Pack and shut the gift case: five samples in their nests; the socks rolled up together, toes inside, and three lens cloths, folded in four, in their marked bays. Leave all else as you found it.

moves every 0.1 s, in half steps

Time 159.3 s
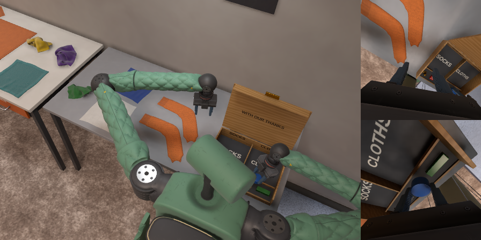C552 R610842433471595489535500406046e720783357 L540794498500600500600500492060e416758508

R481510496
R474512493
R468516494
R468516494
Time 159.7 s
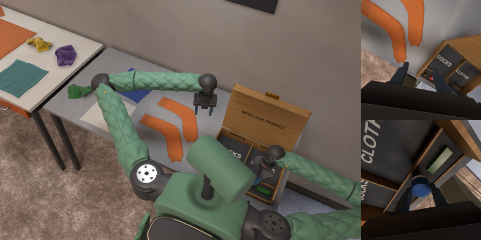C552 R605845432471595489535500406046e719786361 L540794498500600500600500492060e416758508

R474518495
R481516496
R487516497
R493514497
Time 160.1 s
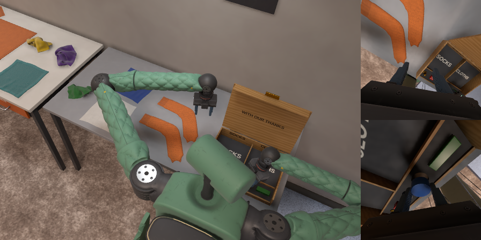C552 R600849432471595489535500406046e718789365 L540795499500600500600500492060e416758508

R498512498
R500508498
hold
hold
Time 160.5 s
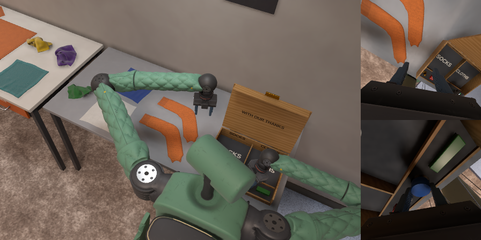C552 R600852432471595489535500406046e718790365 L540794498500600500600500492060e416758508

hold
R500498498
R500502498
R500506498
R500510498
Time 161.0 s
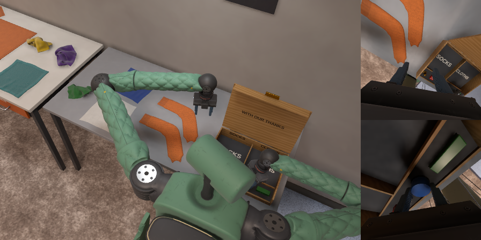C552 R600853432471595489535500406046e718791365 L540794498500600500600500492060e416758508

R498510498
R498512498
R498508498e499500506
R498504498
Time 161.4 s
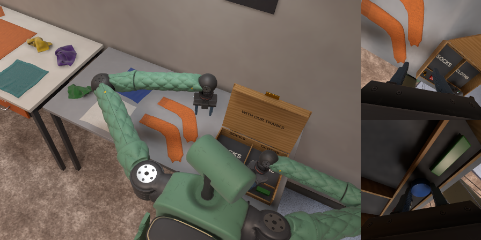C552 R600855432471595489535500406046e718791365 L540795498500600500600500492060e416758508

hold
hold
hold
R498498498500500502510
R498498498500500502509
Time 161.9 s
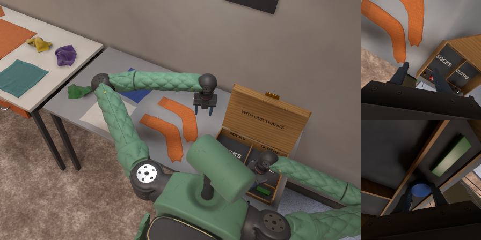C552 R600856432471595489535500406046e718791365 L540794498500600500600500492060e416758508

hold
hold
hold
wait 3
R500482498
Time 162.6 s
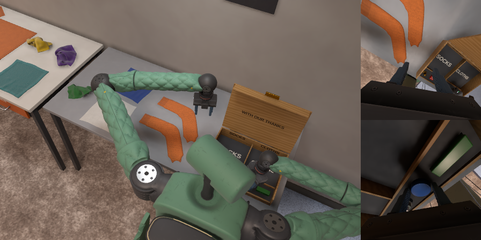C552 R600856432471595489535500406055e718791365 L540795499500600500600500492060e416758508

R500464498
R500440500
R500422500
R504410509500500498500
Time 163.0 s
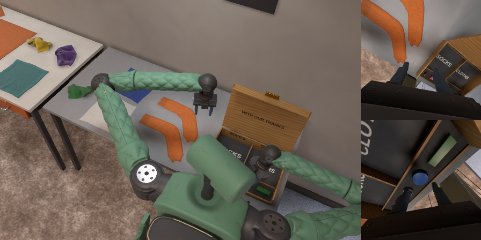C552 R600842432471595489535500406055e719787365 L540794498500600500600500492060e416758508

R510408520501502496497e502452518
R523416542504506489500e498448529
R533430559505510483500e496454538
R539440570504510481500e491464545
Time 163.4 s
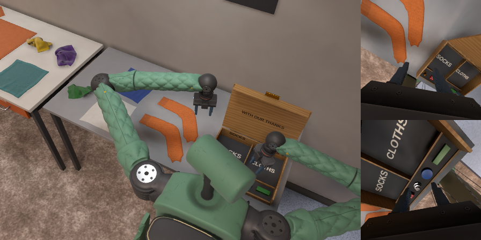C552 R606827442479597493530500405052e718776370 L540795498500600500600500492060e416758508

R539446572504510481500e487464548
R542444575506512480500e487462546
R542446573506512480500e487466546
R539448570507510482500e486466542 Le505504503
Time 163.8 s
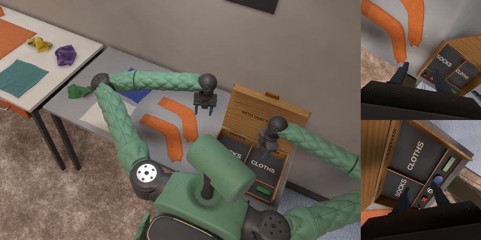C552 R615816458492600497522499403052e716768378 L540794499500600500600500492060e416758508

R536452564505508485497
R526464548503506487497
R519474531504504491497
R509486512503502495500
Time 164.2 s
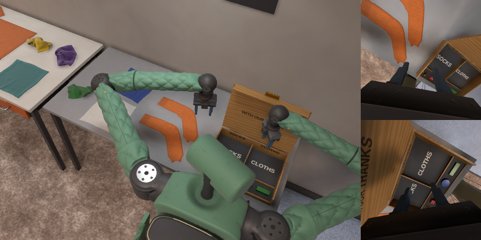C552 R620809467499600500519500402049e714763384 L540795499500600500600500492060e416758508

hold
hold
R500498498
hold
hold
R500498498
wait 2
B499501500
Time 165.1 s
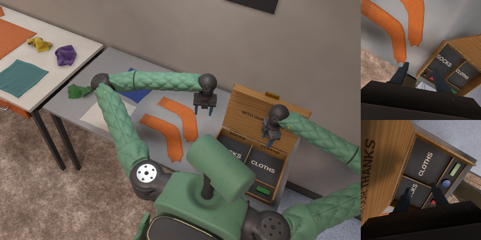C552 R620809467500600500519500402049e714762384 L540795499500600500600500492060e416758508

B497507500
B494516500
B491526500
B488534500
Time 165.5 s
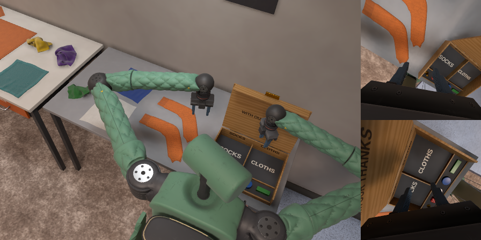C552 R614809467499600500518500402049e708762385 L535794499500600500600500492060e409758508

B485542500
B482548500
B480554500
B479558500
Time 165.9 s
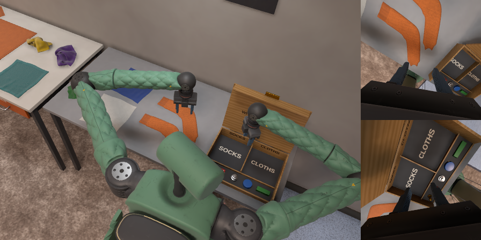C552 R593809469500600500519500402049e687762386 L513794500500600500600500492060e389758510

B478562500
B477563500
B477563501
B477563501
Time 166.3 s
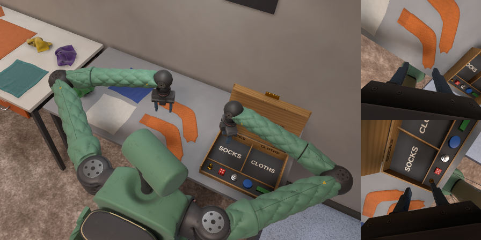C552 R569809471500600500518500402049e660762388 L489795503500600500600500492060e361758512

B478561500
B479557500
B481552501
B483545501
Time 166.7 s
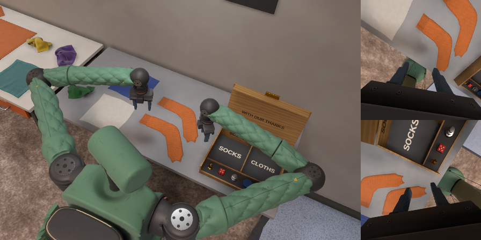C552 R539809474500600500519500402049e634762391 L460795505501600500600499492060e336758514

B486538500
B489530500
B492523500
B496513500
